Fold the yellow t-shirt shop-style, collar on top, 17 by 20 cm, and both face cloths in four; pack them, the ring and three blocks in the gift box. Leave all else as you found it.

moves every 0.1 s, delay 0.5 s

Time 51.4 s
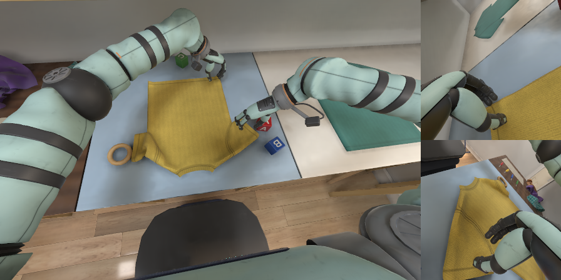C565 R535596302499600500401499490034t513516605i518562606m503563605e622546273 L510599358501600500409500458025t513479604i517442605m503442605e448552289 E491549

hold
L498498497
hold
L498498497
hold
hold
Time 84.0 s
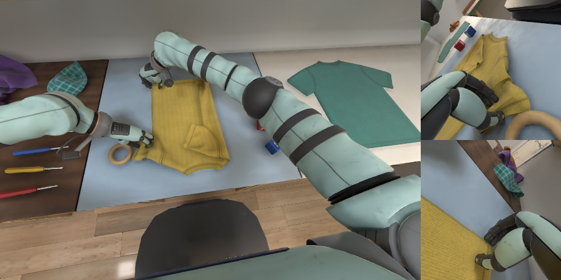C565 R450607352497599516401495512025t513520604i517557606m503558605e533561300 L450607289500600500401500485016t513474604i518447605m503445605e373546242 E491549

hold
Rt500504500i500494500m500495500 Lt500496499i500503499m500503500
R501500499 Lt501487496i500509497m500506499
R501501499i500493499m500495500 L500500499t502477491i499515494m500509497
Rt500504500i500493499m500495500 Lt503477490i499514494m500508497
R501500498t501504500i500494500m500495500 Li499512495m500506498
Rm500495500 L501500500
Rt501504500i500495500m500495500 Lt503482492i500513495m501505499
Rt501504500i500494499m500495500 Lt503482491i500514494m501505498
Rt501504500i500494499m500495500 Lt503481491i499515494m501506498
Rt501505500i500494499m500494500 Lm500506498
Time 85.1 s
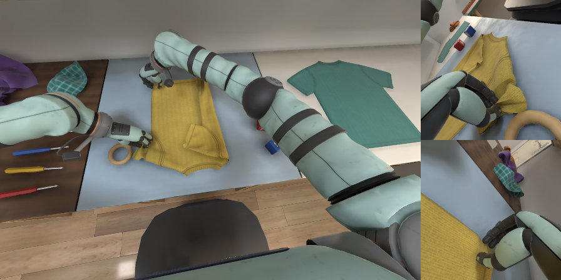C565 R450607352497599516401495512014t512524604i517549605m503552605e533561300 L450607289500600500401500485000t513465602i517453603m503451603e373546242 E491549

Rt501505500i500495499m500494500 L501501499
Rt501505500m500494500 Lt504480491i503516494m500506498
Rm500495499 L500500500t504479490
Rt502513496i499492497m501495497 Lt504479490i502516493
Rt503523491i498485493m501492495 Lt503478489i497516492m500507497
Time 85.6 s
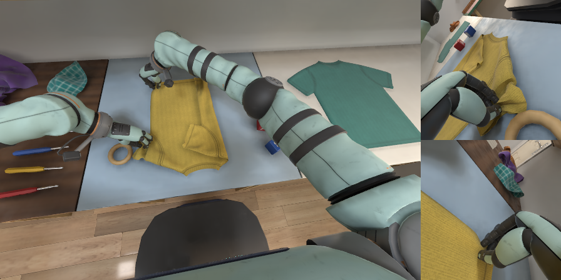C565 R450607351497599516401495512003t512528604i518543605m503544606e533562300 L450607289500600500401500485000t512465602i516453604m504453603e373546242 E491549

Rt505531485i497480489m501490494 Li497515493
hold
Rt505525487
Lt506479490i501516493
R501500499
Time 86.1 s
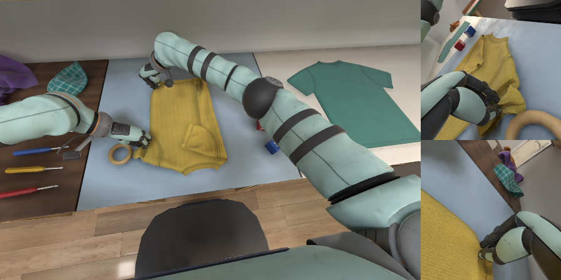C565 R450607352497599516401495512000t511530605i518541605m504538605e533562300 L450607289500600500401500485000t512464602i519455604m504454604e373546242 E491549

hold
R502500499 Lm501508496
Lt506478489i500516492
hold
hold
